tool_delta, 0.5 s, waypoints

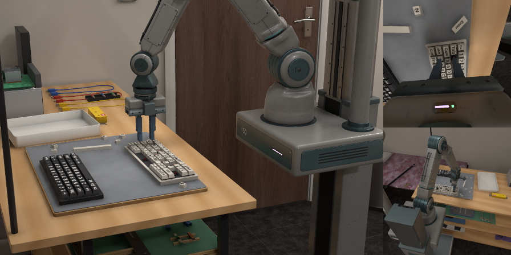R -137 582 1711, -1 100 1, 93 1 37, 26. Base. Camera 646, 0 31 95, 100 0 0

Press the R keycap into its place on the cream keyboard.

R603480493499500575501 B500500500
